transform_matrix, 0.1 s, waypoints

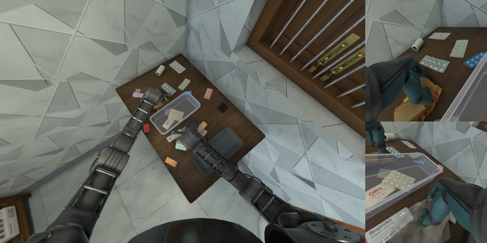R 453 -63 786, 8 17 -98, 86 -52 -1, 18, tips 17 24 106, 17 70 107, 6 44 73, -10 40 65. L 691 76 783, 1 -19 -98, -99 -16 2, 18, tips 17 -24 106, 17 -70 107, 6 -44 73, -10 -40 65. Base. Head -6 69. Camera 216 -6 1518, 36 -4 -93, -10 -99 0
right matrix: 0.509 0.857 0.083 0.453 0.841 -0.515 0.165 -0.063 0.185 -0.014 -0.983 0.786; gripper: 0.018; thumb: 0.017 0.024 0.106; index: 0.017 0.070 0.107; middle: 0.006 0.044 0.073; ring: -0.010 0.040 0.065
left matrix: 0.164 -0.986 0.014 0.691 -0.967 -0.164 -0.194 0.076 0.193 0.019 -0.981 0.783; gripper: 0.018; thumb: 0.017 -0.024 0.106; index: 0.017 -0.070 0.107; middle: 0.006 -0.044 0.073; ring: -0.010 -0.040 0.065
base: 0.000 0.000 0.000
head: -0.101 1.198

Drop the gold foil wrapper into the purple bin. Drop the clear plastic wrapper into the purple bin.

right matrix: 0.498 0.864 0.081 0.452 0.848 -0.504 0.163 -0.063 0.182 -0.013 -0.983 0.768; gripper: 0.016; thumb: 0.017 0.025 0.106; index: 0.017 0.068 0.107; middle: 0.006 0.044 0.074; ring: -0.010 0.040 0.066
left matrix: 0.181 -0.983 0.019 0.693 -0.965 -0.182 -0.191 0.076 0.192 0.017 -0.981 0.766; gripper: 0.016; index: 0.017 -0.069 0.107; middle: 0.006 -0.043 0.074
base: 0.001 0.000 -0.001
head: -0.102 1.197
